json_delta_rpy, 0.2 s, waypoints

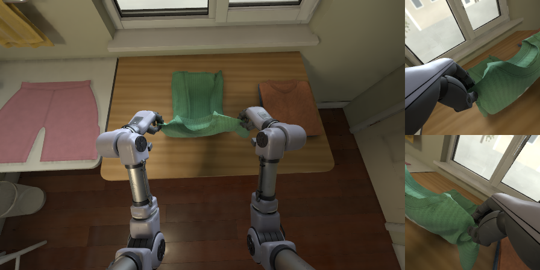R 509 -171 221, 13 26 -96, 96 19 19, 0, tips 16 48 120, 22 61 126, 5 58 125, -11 54 122, -30 55 109. L 506 159 221, 14 -25 -96, -96 20 -19, 0, tips 16 -47 120, 22 -60 125, 5 -62 125, -12 -56 121, -30 -57 109. Base. Camera 216 -2 866, 36 -1 -93, -4 -100 0

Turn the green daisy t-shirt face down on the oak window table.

{"right": {"position": {"x": 0.0, "y": 0.0, "z": 0.2}, "thumb": {"thumb_x": 3.0, "thumb_y": 20.9, "thumb_z": -11.9}, "index": {"index_x": -2.0, "index_y": -20.0, "index_z": -8.1}, "middle": {"middle_x": 0.0, "middle_y": -8.4, "middle_z": -3.8}, "ring": {"ring_x": -0.1, "ring_y": 0.5, "ring_z": 0.0}, "little": {"little_x": -0.3, "little_y": 0.4, "little_z": 0.0}}, "left": {"position": {"x": 0.1, "y": 0.1, "z": 0.2}, "thumb": {"thumb_x": 2.9, "thumb_y": -21.0, "thumb_z": -11.3}, "index": {"index_x": -0.9, "index_y": 16.9, "index_z": -6.8}, "middle": {"middle_x": 0.0, "middle_y": 9.6, "middle_z": -3.9}, "ring": {"ring_x": -0.1, "ring_y": 0.1, "ring_z": 0.0}, "little": {"little_x": -0.3, "little_y": -0.4, "little_z": 0.0}}, "base": {"forward": 0.2, "left": 0.0, "turn_left": 0.0}}
